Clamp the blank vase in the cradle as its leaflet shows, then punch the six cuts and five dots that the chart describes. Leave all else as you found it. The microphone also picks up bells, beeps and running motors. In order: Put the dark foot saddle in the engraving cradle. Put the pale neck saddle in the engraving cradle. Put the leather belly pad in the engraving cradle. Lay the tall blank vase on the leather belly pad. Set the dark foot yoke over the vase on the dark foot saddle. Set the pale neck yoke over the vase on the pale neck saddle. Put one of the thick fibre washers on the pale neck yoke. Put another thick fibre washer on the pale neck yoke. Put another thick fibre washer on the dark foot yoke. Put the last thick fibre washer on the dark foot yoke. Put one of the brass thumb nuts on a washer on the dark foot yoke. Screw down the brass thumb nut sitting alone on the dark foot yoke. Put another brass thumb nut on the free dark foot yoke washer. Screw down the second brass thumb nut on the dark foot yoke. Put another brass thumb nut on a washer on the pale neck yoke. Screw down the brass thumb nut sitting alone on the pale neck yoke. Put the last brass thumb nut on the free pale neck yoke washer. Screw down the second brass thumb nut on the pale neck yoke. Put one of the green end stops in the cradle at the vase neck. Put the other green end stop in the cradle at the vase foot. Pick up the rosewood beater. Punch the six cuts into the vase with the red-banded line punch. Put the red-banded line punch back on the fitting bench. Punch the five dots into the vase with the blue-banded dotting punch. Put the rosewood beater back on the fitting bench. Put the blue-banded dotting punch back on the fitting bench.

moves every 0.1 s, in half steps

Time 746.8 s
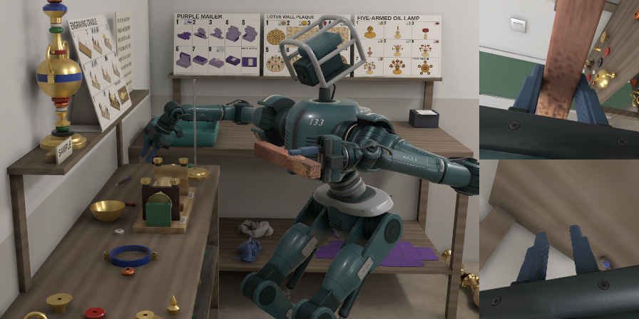C515 R410659839447585500567541438027e504621877 L530603623408500461500600501036e653622657

B507508480
B515515461
B523520445
B527524435
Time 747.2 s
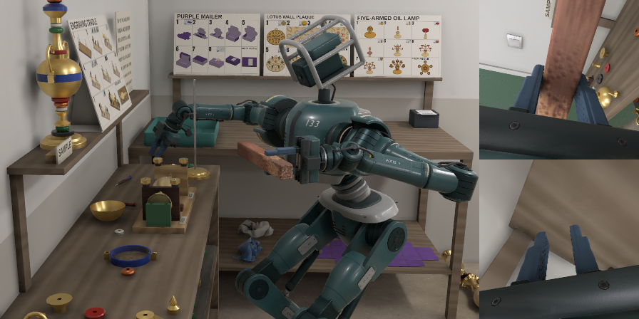C515 R419659850448585506559541430027e514621876 L512603621404500473500600500036e641622643

B528525433
B527525435
B524522442
B518517455
